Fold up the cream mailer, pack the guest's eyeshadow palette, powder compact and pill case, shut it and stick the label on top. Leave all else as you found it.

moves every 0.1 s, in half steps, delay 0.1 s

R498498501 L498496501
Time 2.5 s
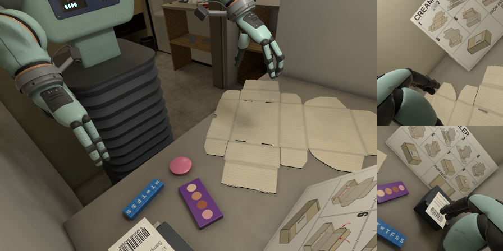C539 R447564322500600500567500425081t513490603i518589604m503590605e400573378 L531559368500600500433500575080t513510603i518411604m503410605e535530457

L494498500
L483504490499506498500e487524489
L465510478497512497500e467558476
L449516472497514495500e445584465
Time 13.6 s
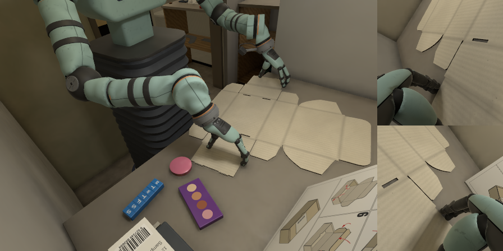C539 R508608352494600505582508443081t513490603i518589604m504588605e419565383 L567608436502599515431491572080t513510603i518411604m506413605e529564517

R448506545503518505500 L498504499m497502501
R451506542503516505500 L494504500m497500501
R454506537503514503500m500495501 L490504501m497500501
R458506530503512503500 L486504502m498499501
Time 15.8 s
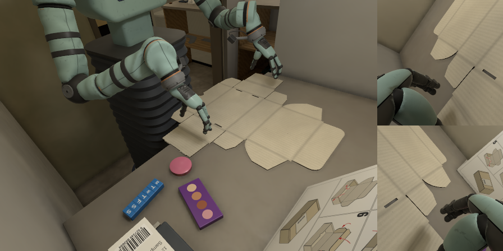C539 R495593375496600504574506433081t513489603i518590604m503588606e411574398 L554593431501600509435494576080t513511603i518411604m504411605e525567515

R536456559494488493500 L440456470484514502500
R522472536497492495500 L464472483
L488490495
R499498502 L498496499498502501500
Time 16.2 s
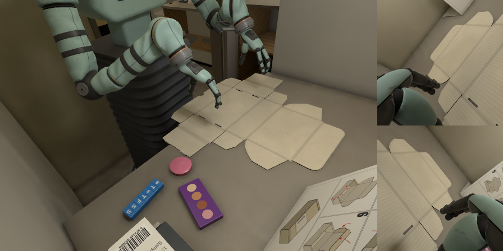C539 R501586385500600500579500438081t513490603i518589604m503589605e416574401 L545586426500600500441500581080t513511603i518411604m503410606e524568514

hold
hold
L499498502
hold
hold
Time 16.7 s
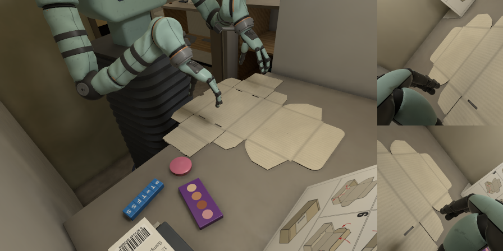C539 R501586385500600500579500438081t513490603i518589604m503589605e416574401 L545586426500600499442501581080t513511603i518411604m503410606e524568514

L497498503
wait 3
R501498502 L501498502
R507498502500498500500 L505498503500498500500 B499500497
R513496503500496500500e511494489 L508498508500496500500 B497500493
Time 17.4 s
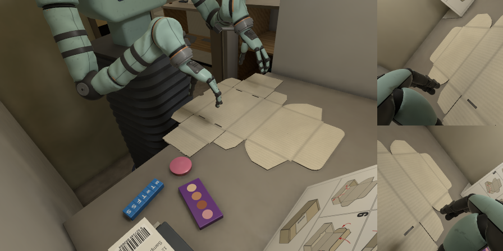C539 R501586385500600500579500438081t513490603i518589604m503589605e416574401 L545586426500600499441501581080t513511603i518411604m503410606e524568514

R518496504500496500500e515494488 L511496511500496500500 B495500490
R522496506500496500500 L514496515500496500500 B494499488
R527496507500494500500 L519498516500494500500 B493499485
R533496508499492498500 L523498517500492500500 B492500482
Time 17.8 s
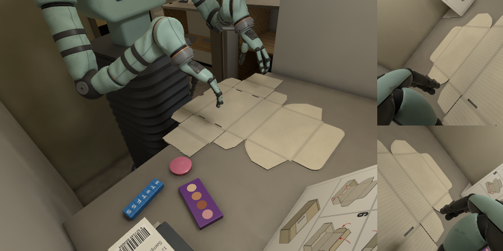C539 R501586385499600500579500438081t513490603i518589604m503589605e416573401 L545586426500600500441500581080t513511603i518411604m503410606e524568515

R538498509499492498500 L526498518500492500500 B491500481
R539498508500492500500 L529496521500492500500e512492515 B491499480
R539496508500492500500 L529496521500492500500 B491499478
R539496508499492498500 L526496520500492500500 B490499478
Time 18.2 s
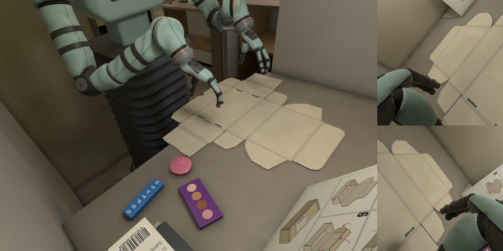C539 R502586385499600500579500438081t513489603i518589604m503589605e415571403 L545586426500600500441500581080t513511603i518411604m503410606e525566515

R539498508499492498500 L528498519501492498500 B490499479
R538496509500492500500 L526496520499492498500 B491499479
R535496507502492499500 L524496519500492500500 B491499480
R533498506501492498500 L523498517500492500500 B492499483
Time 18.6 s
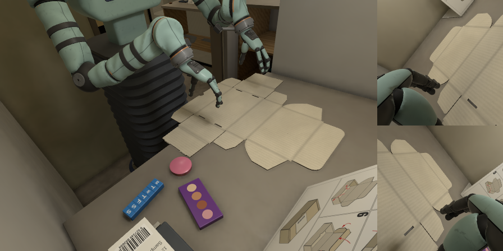C539 R501586385499600500578501438081t513489603i518589604m503589605e414568406 L544586426500600499442500581080t513511603i518411604m503410606e525566515

R529496507499494498500 L521498515500494500500 B493500485
R522496504500496500500 L516498512500494500500 B494500487
R518496504500496500500 L511498510 B496499490
R511498503 L506496507 B497499494
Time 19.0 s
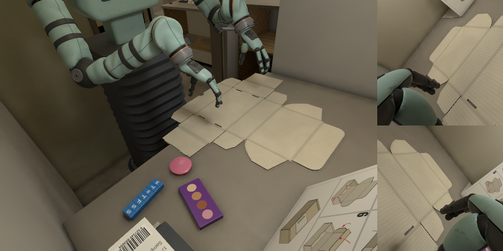C539 R501586385499600500578501438081t513489603i518589604m503589605e413566407 L544587426499600499441500581080t513511603i518411604m503410606e525565515

R504498501499498498500 L502496501 B498500497
hold
L499498502
hold
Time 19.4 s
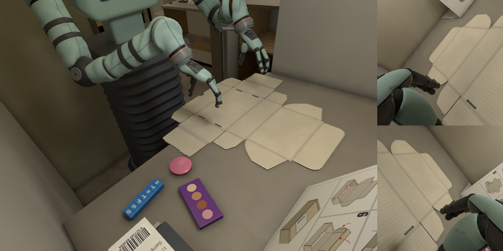C539 R501586385500600500579500438081t513489603i518589604m503589605e413566408 L544586426500600500442500581080t513511603i518411604m503410606e526565516

hold
hold
R522524529500506500500e512492493 L519474485505494503500t500497501i500503501m500503500
R549552557500514500500e530482488 L539450469508490506500t500492501i500509501m500509499
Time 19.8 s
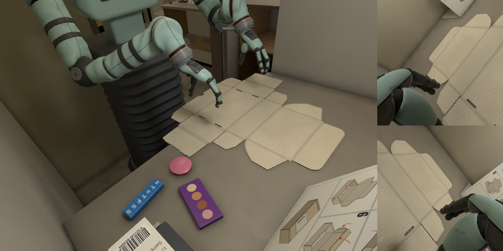C539 R503589387500600500578500437081t513489603i518589604m503589605e414565407 L546584425499600501440498580080t513510603i518411604m503411606e527564513

R556562564500516500500e544478494 L548442462508488508500t500489501i500511501m500512500
R553560560500514500500e550484516 L548442462510488508500t500488500i500512500m500511500
R540554549499512498500e541492528 L546444463510488506500t500489500i500511500m500512500
R524546535499508498500 L541446466507490504500t500488500i500511500m500512500
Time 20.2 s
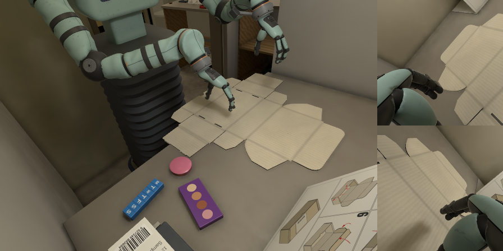C539 R515603400499600500570500429081t513489603i518589604m503589605e424562410 L557573416492599508434489574059t513497604i518426605m503424605e533556497

R512538520 L521464480505494503500t500488500i500511500m500512500
R502530506 L503484495t500494500i500502500m500501500
R496516501 Lt501485498i500508499m500503499
R494508502502500499500 Lt500498500i500503500m500503500
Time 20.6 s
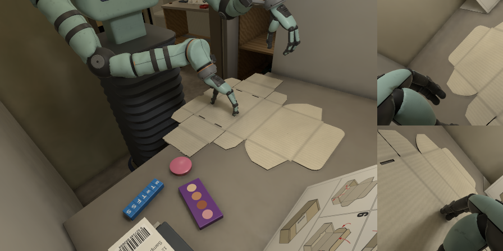C539 R517609402501600499569499428081t513490603i518589604m503590604e426562412 L560568414490599510432486572040t513486604i518434605m503432605e535553492

R498508499m501499502 Lt500495499i500506499m500504499
Lt501487497i500511498m500508499
L499498498t499502500i500499500m500501500
L499498498
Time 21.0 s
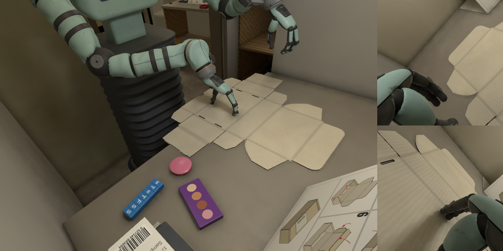C539 R517609402502600498569498428081t513489603i518589604m503590605e425562412 L560568414490599510432486572021t514476603i518443604m503439604e535553492

R496506499498500499500 L508486492502500501500t499509502
R494504502489500489500 L523462479505500503500
R494502502481500482500 L532446473505500505500
R493502504478500479500 L533440470506500507500
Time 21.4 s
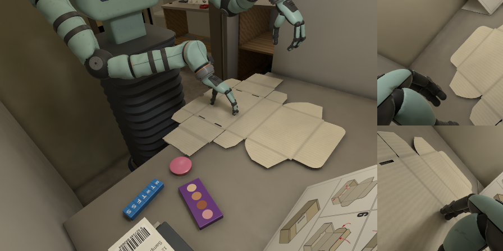C539 R517608402509599490568486428081t512487602i518589604m504589606e422564412 L565562410488598513432482572035t512484605i518437605m503437605e538546486

R491502505477500477500t501503501 L523452477
R491502505477500477500 L508476490
R491502505475500478500t501504501e479510497
R491504505475500476500
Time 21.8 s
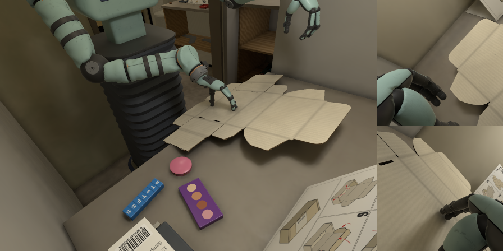C539 R516607403525593473564463432081t513488603i518589604m504590606e417567413 L568556407486598514433480571035t512485605i518437605m503437605e540541481

R493504504475500476500t501504501
R494504502475500478500
R496504501481500482500
R498504499489500490500m500498500
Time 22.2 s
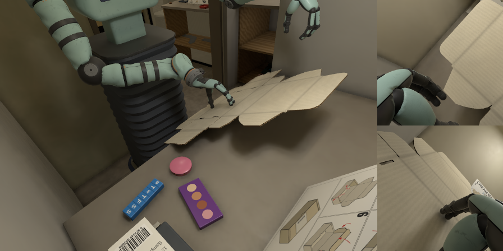C539 R515606404539582459556443440081t512488602i518589604m504591606e414569415 L568556407486598514433480571035t512485605i518437605m503437605e540541481

Rt501505502 L500498500
hold
hold
Rm500497500
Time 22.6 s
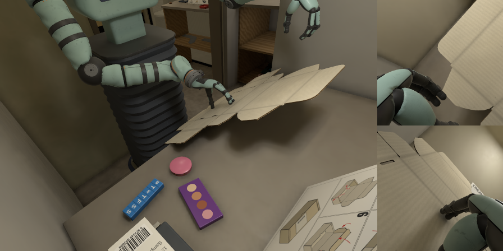C539 R515606404540581458556441441081t512489603i518589604m503591605e414569415 L568556407486598514433480571035t512485605i518437605m503437605e540541481

Rt502505501
L499498496
Rt502505501m500497501
hold
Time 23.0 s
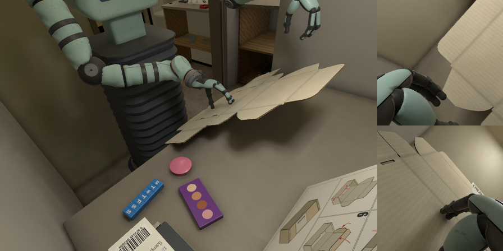C539 R515606404540581458556442441081t512489603i518589604m503591605e414569415 L568556407486598514433480571035t512485605i518437605m503437605e540541481

Rt502506501m500496501
Rt502507502m500496501
R500504494499500498500
Rt502507502m500495501
Le520480513
Rt502507501 Le538462527
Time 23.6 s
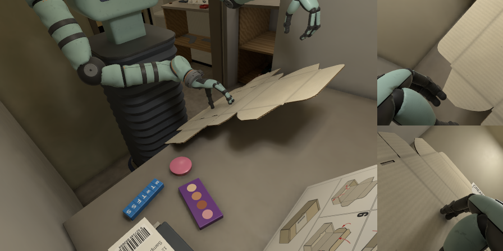C539 R515606404541581458556442441081t513489603i518589604m503590605e414569415 L568556407486598515433480571035t512485605i518437605m503437605e541539482

Rt502506501 L500496500e541454528
Rt502506501 Le538452525
Rt502504500 L500496500501500502500e530458519
Rm501495502 Le515476510
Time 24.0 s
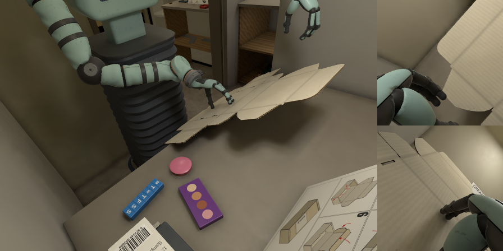C539 R515606404541581458556442441081t513490603i518589604m503590605e414569415 L568556407486598515433480571035t512485605i518437605m503437605e549529487

Rt502505501 L500498500
hold
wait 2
Rm500496500
R501506496 L500498500
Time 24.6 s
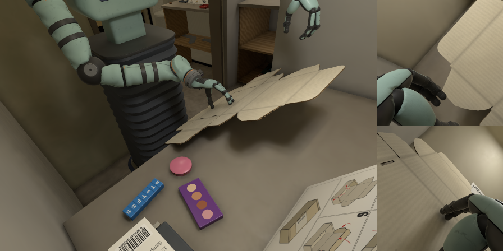C539 R515606404541581458556442441081t513489602i518589604m504589606e414569415 L568556407486598515433479571035t512485605i518437605m503437605e550529488

R502506499 L501498504 B501498500
R502506506 L501498512 B504496500
R503504510t503505501 L500498515 B506494500
R504504514 L500498516 B508493500
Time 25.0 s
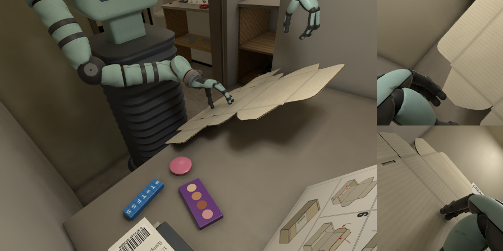C539 R515606404541581458556441442081t512490602i518589604m503589605e414569414 L568556408486598515433480571035t512485605i518437605m503437605e550529488

R503504518 L501498520 B509492500
R505504519m500497501 L504500522 B509491500
R505504517 L504498522 B508491500
R504504514t503505501 L501496518 B507493500
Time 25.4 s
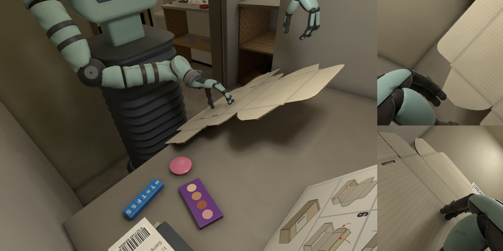C539 R515606404541581458556442441081t512490602i518589604m504589605e414570413 L568556407486598515433480571035t512485605i518437605m503437605e551530488

R503504510 L500498515 B506495500
Rm500498500 L503498510 B504497500
R503506497
L500498500
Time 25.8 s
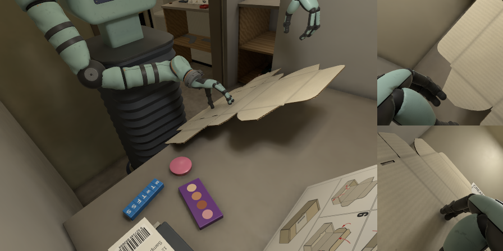C539 R515606404541581458556442442081t513489602i518589604m504588605e415570412 L568556407486598515433479571035t512485605i518437605m503437605e551530488

Rm499499501
hold
Rm499499501
hold
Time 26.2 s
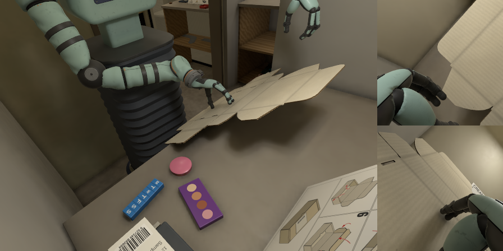C539 R515606404541581458556442442081t512489602i518589604m503589605e415570412 L568556407486598515433479571035t512485605i518437605m503437605e551530488

hold
R502502493500500500500
R504506491500502500500m500500501
hold
Rm500501500
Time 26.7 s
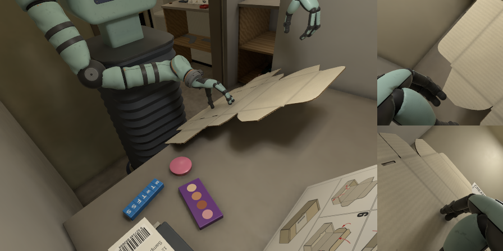C539 R515606404540582458557442441081t512489602i518589604m503588606e415570412 L568556407486598515433479571035t512485605i518437605m503437605e551530488

Rm500501500
hold
Rt504505501m500501500 L503500495
L520510468505500505500
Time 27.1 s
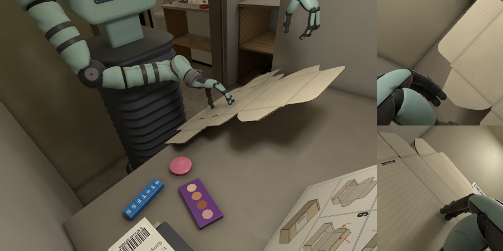C539 R515606404540582458557442441081t512490602i518589604m503589606e415570412 L568556407486598515433479571035t512485605i518437605m503437605e551530487

L544526434513500511500
R503506489m500501500 L550532422516500514500
L545532428514500513500
L534536443510500508500
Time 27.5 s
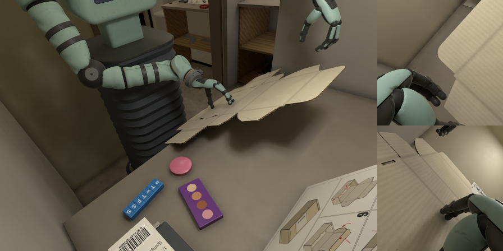C539 R515606404540582459557442441081t513490602i518589604m504589605e415570412 L578562393475593525436464568035t512485605i518437605m503437605e545522465

L520544466505500503500
L510550483
Rm499502499 L507556494
L499548502
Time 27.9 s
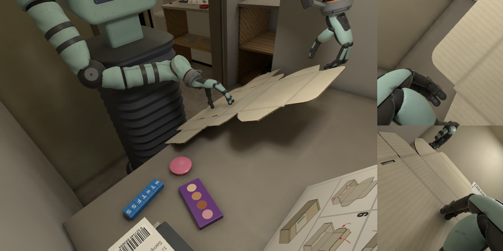C539 R515606404540582459557443441081t513490602i518589604m504589605e415570412 L580573389473592528437461567035t512485605i518437605m503437605e538518453

Rm499502500 L487526514
L477510523497500497500
Rm499503501 L473502530
L476500525
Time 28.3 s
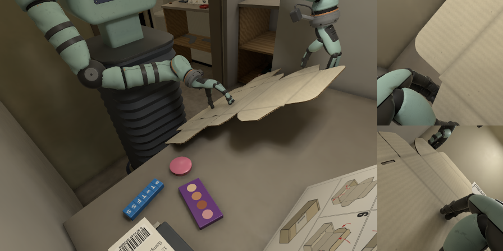C539 R515606404540582459557443441081t513490602i518589604m504589605e415570412 L576577394476593526436464568035t512485605i518437605m503437605e542529465

Rt503505501 L489498511
Rm499502500 L498498501
L499500498500500500500
hold
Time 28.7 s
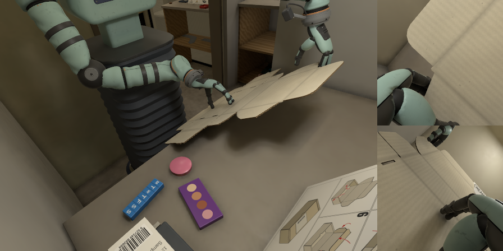C539 R515606404540582459557442441081t513490602i518589604m503590605e415570412 L574577395475593526436464568035t512485605i518437605m503437605e543530468

Rm499501500
hold
hold
Rt502505501 L501498496e487516491
Le475528484
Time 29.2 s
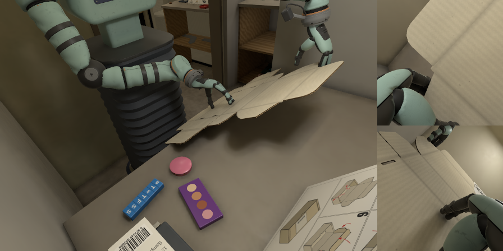C539 R515606404540582458557442441081t513490602i518589604m503590605e415570412 L574577395475593526436464568035t512485605i518437605m503437605e542532467

Rm499500500 Le471530483
Le468528482
Le468524480
Le472518481
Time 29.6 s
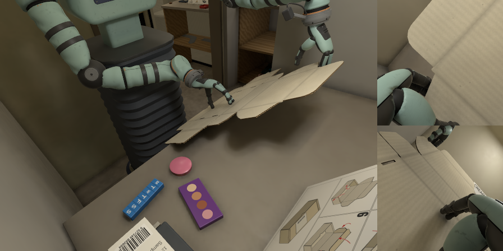C539 R515606404540582459557442441081t513490602i518589604m503590605e415570412 L574577395475593526436464568035t512485605i518437605m503437605e535538463

L500500500
hold
Rm500499501
hold
hold
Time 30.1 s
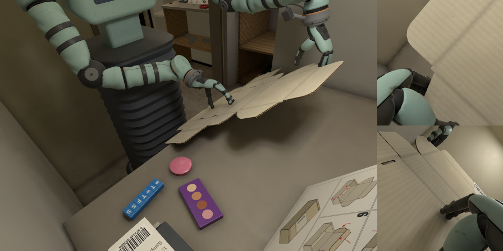C539 R515606404540582458557442441081t513489602i518589604m503590605e415570412 L574577395475593526436464568035t512485605i518437605m503437605e534539462

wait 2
R500506494 L498500501 B501500500
R498506499 L495500503 B504500500
R493506504 L490500509 B508501500
R489506505m500498500 L487500512 B510501500
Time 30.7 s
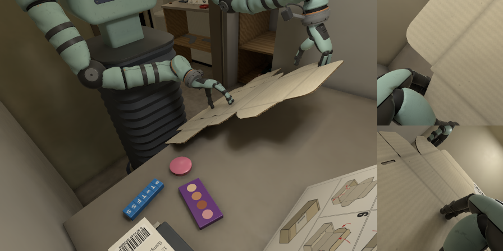C539 R515606404540581458556442441081t513490602i518589604m503591605e415571411 L574577396476593526436464568035t512485605i518437605m503437605e534541462

R489506507 L487500512i500501501 B511501500
R489506505 L487500512 B510501500
R492506502m500498501 L492498508 B508501500
Rm500498501 L495498505i500500499
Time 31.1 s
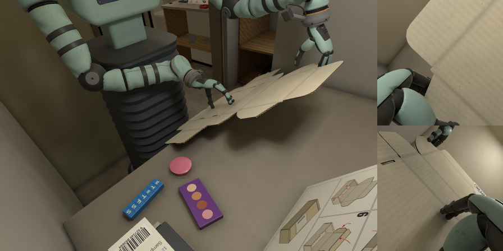C539 R515606404540582459557442441081t513489602i518589604m503590605e415572410 L575577395476593526436464568035t512485605i518437606m503437605e536545462

hold
hold
hold
hold
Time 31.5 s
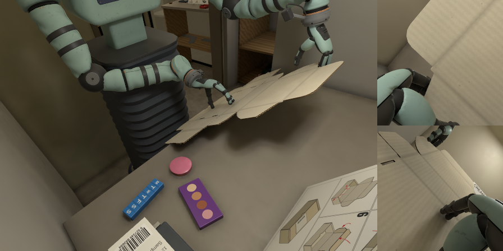C539 R515606404540582458556442441081t513489602i518589604m503590605e415572410 L574577395475593526436464568035t512485605i518437605m503437605e536545462

R501498498500500500500
R503502495503500503500
R504506491508502506500 L498496501498500499500
R505510488511502511500 L497492503497500497500
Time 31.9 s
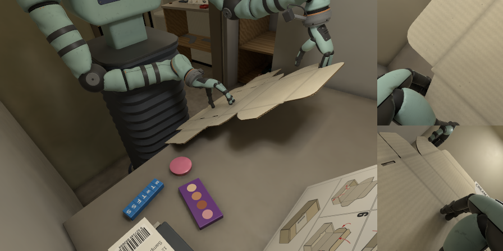C539 R515606404538584462558446439081t513491602i518589604m503589605e415572410 L574577395476594525436465568035t512485605i518437605m503437605e536546462

R507510488515500517500 L497494505497500497500i500500501
R507510486519500518500 L497500503497500497500
R507512486522502521500 L499504502
R507512486523502523500e523490492 L497504503498500499500i500502500
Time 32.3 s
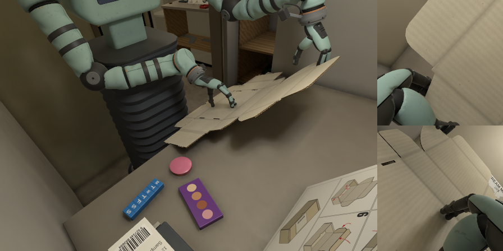C539 R516607403525593474564464433081t514491602i518589604m504589605e418571410 L574577396478595524435468569036t512485605i518435606m503437605e535548464

R507514486523502523500e527484478 L493504506497500497500
R505514488523500523500t501504501e529482476 L492504508497500497500i500503500
R503514489522500521500e526480474 L488500509495500497500
R504514491522500519500m500499502e526478474 L485492514495500497500i500503499
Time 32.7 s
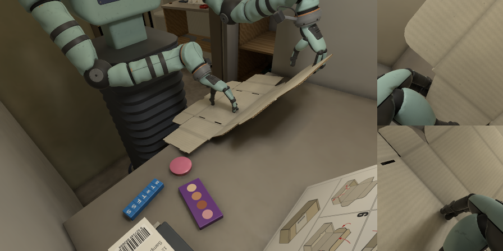C539 R517608402509599490569486429081t514490602i518589604m504589605e424568405 L572578398480596521434472570035t512485605i518437606m503437605e534552467

R502512491519500518500e524478475 L479484522495502495500
R498512494514502513500e519482478 L471476531494504493500
R497514497506502507500t500505501m500501501 L463468539494506493500
Rt499499501 L458466544492506492500
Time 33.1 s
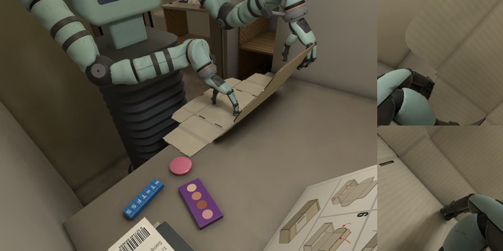C539 R518608402502600498569498428081t514494603i518589604m504588605e428564402 L566573405486598516435478573035t512485605i518437605m503437605e530558474

Rt499497500m499502501 L453472548487508489500
L474488526
Rt499496499m499503501 L520510476508496506500
R497516495t499495498 L554532438517492516500
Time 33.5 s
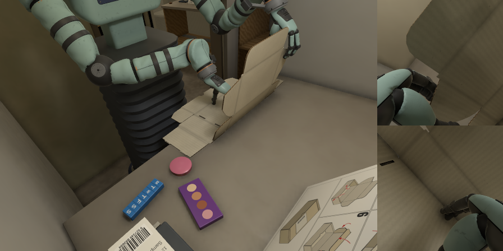C539 R517608402502600498569498427081t513493604i518589604m504589605e428564402 L563571409489599513435483574035t512485605i518437605m503437605e528561478

Rt499495498 L558550431517492516500
Rt499497498 L554560438513494511500
Rm499503500 L548566446511496510500
Rt500500499m499504500 L542570456511498510500
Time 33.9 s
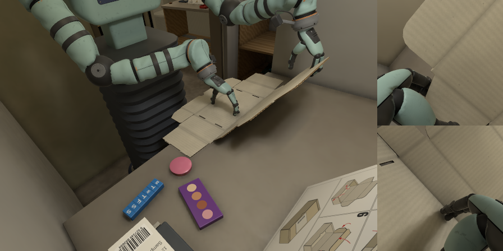C539 R517608402502600497569496428081t512488602i518589604m504588605e428564402 L574584395477594524435467569034t512485605i518438605m503437605e535549464

Rt501502500 L532570466508500508500i501500501
R497512495t500503501 L524566473508500506500
R497494495t501505502m499504501 L514542484505500503500i500499501
R497476495t501506503
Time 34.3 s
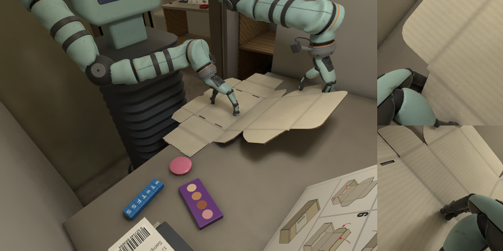C539 R517608401501600498569498427081t513490602i518589604m503591605e427564402 L579598390471591530437458566034t512485605i518438606m503437605e536534451

R498472499t500501501m500501500 Li499499500
Rt500498500m501498500
hold
Rt500497500m500498500
